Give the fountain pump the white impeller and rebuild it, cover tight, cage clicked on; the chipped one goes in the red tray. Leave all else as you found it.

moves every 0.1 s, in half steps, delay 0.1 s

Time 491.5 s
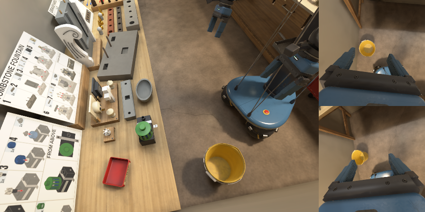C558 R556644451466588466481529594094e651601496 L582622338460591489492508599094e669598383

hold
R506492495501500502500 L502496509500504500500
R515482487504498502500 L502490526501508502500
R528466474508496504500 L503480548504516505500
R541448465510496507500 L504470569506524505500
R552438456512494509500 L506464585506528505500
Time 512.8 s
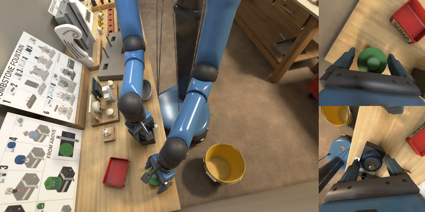C558 R463662317500600500427500431075e458610397 L472674271458588476450500587094e529620359

R498502501500500500460 L513472508
R500498500 L523456511
R500500500500500500460 L529444509500498500500
R500500500500500500490 L537444493500492500500
R500500500500500500490 L541450478502490499500
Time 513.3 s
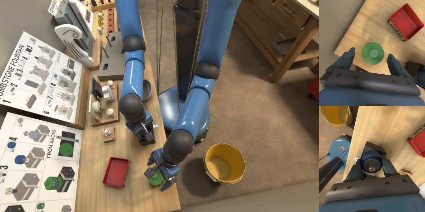C558 R463663318500600501427500431055e458610397 L478662273459588474448501585094e532621361

R500500500500500500490 L534464475502490499500
L522478479500492500500
L512490489
L503496498500498500500
L500500500
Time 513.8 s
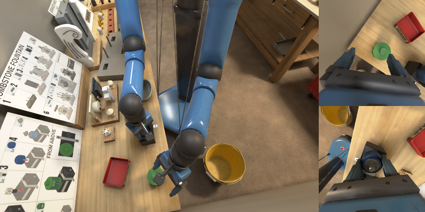C558 R463663318500600501427500431055e458610397 L484656268461588473443500582094e533620358

hold
hold
hold
R500500500500476500500
R500500500500448500500
R500500500500420500500
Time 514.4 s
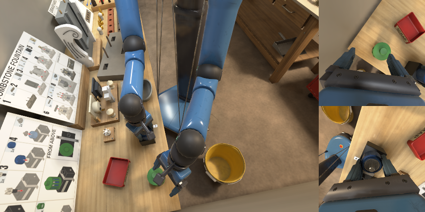C558 R463663318500600500441500419055e458610397 L484656268461588472443500582094e533620358

R500500500500402500500
R500498500500396500500
R500498500500396500500
R500498500502394499500
R501498502502394499500
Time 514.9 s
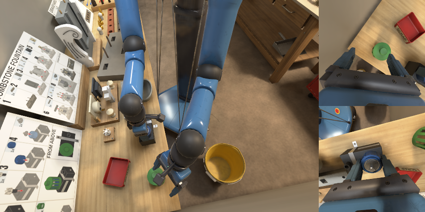C558 R463663317500600500534500406055e458610397 L484656268461588473443500582094e533620358

R501498502500394500500
R501498502502394499500
R501498502502396499500
R501498502500396500500
R500498503500394500500
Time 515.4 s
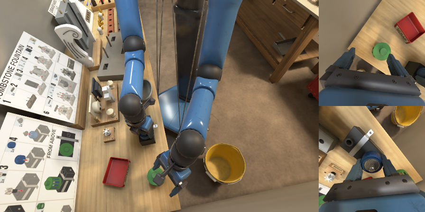C558 R463663317500600500598500478055e458610397 L484656268461588473443500582094e533620358

R500498503500394500500
R500498503500396500500
R500498503500396500500
R498498501500394500500
R498498501500394500500
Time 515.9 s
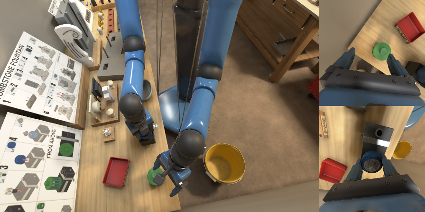C558 R463663317500600500571500571055e458610397 L484656268461588473443500582094e533620358

R498498501500396500500
R498498501500396500500
R498498501500394500500
R498498501500394500500
R498498501500394500500
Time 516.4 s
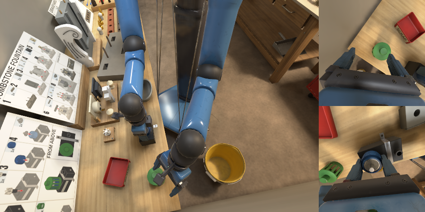C558 R463662317500600500478500598055e458610397 L484656268461588473443500582094e533620358

R498498501500398500500
R498498501500418500500
R498500501500442500500
R498500501500468500500
hold
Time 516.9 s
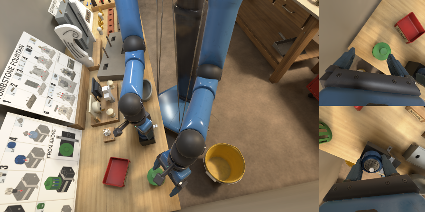C558 R463662318500600500422500562055e458610397 L484656268461588472443500582094e533620358

hold
R498500501500500500513
hold
hold
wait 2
R500498500
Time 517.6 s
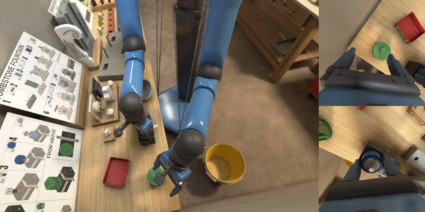C558 R463662318500600500422500562068e458610397 L484656268461588473443500582094e533620358

R502498499500506500500
R502498499500534500500
R500500500500564500500
R500500500500586500500
R500500500500598500500
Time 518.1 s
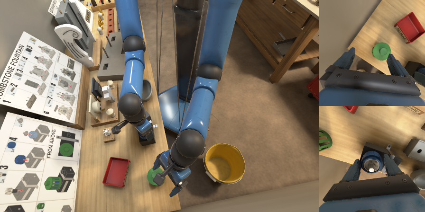C558 R463662317500600500447500585068e458610397 L484656268461588473443500582094e533620358

R500500500500602500500
R501500502500602500500
R501498502500602500500
R500498500500602500500
R500500500500602500500
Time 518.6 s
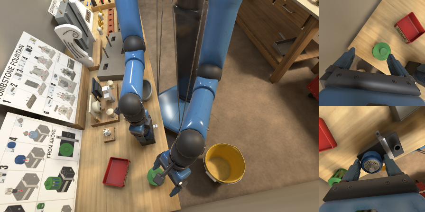C558 R463662318500600500540500592068e458610397 L484656268461588473443500582094e533620358

R500500500500602500500
R500500500500602500500
R500498500500602500500
R500498500500602500500
R501500502500602500500
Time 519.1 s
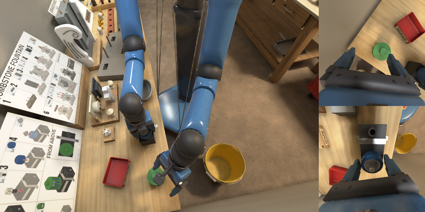C558 R463662317500600500598500518068e458610397 L484656268461588473443500582094e533620358

R501500502500602500500
R500500500500602500500
R500498500500602500500
R498498501500602500500
R498500501500602500500
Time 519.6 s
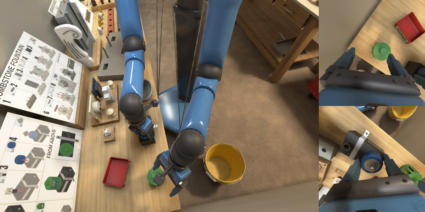C558 R463662317499600500570501428068e458610397 L484656268461588473443500582094e533620358

R500500500500602500500
R500500500500602500500
R501500502500602500500
R501500502498602501500
R500498500498598501500
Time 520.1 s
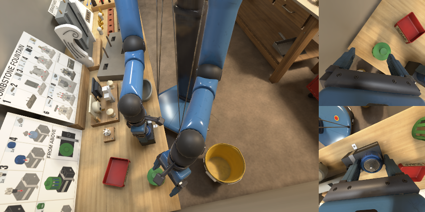C558 R463662318500600501479501402068e458610397 L484656268461588473443500582094e533620358

R500498500500586500500
R500500500500568500500
R500500500500540500500
hold
hold
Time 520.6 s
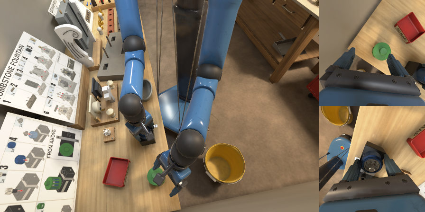C558 R463662317500600501427500432068e458610397 L484656268461588473443500582094e533620358

R501500502500498500460
R501500502500500500460
R500500500500500500460
hold
R500498500500500500460
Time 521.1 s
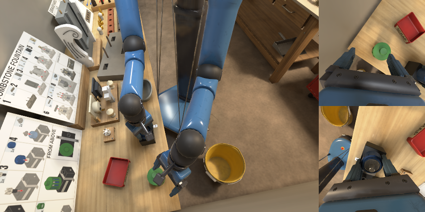C558 R463662318500600501427500432055e458610397 L484656268461588473443500582094e533620358

R500498500500500500490
R500498500500500500490
R500498500500500500490
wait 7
R498496501
hold
hold
hold
R500496500500476500500
R500496500500448500500
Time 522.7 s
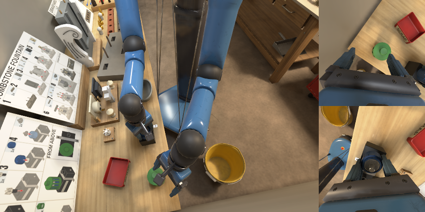C558 R463662318500600501429500430055e458610397 L484656268461588473443500582094e533620358

R500496500500422500500
R500496500500404500500
R498496501499396498500
R498496501499394498500
R498494501500396500500
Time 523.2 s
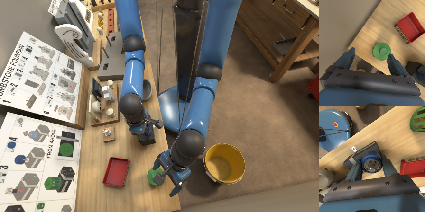C558 R463662317500600500504500400055e458610397 L484656268461588473443500582094e533620358

R500494500500396500500
R500494500500394500500
R500494503500394500500
R500494503500394500500
R500494503500396500500
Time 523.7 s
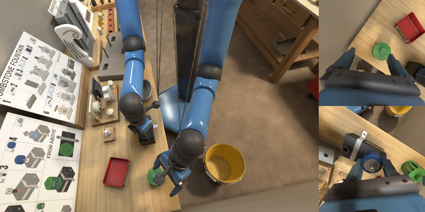C558 R463662317500600500587500450055e458610397 L484656268461588473443500582094e533620358

R500494503500396500500
R498494501502394499500
R498494501502394499500
R498492501500396500500
R498492501500394500500
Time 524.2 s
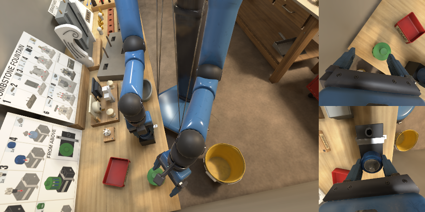C558 R463662317500600500584500555055e458610397 L484656268461588473443500582094e533620358

R500492503500394500500
R498492501500396500500
R498492501500396500500
R498492501500394500500
R498492501500394500500
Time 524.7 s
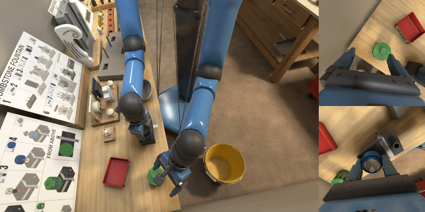C558 R463662317500600500508500600055e458610397 L484656268461588473443500582094e533620358

R498492501500394500500
R498492501500398500500
R498492501500418500500
R498492501501442502500
R500498503501468502500
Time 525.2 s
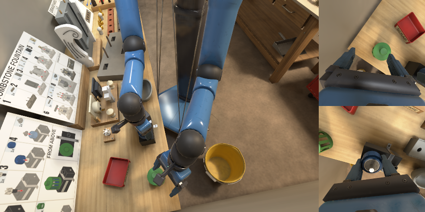C558 R463661317500600500428500569055e458610397 L484656268461588473443500582094e533620358

hold
hold
hold
hold
hold
R500482500
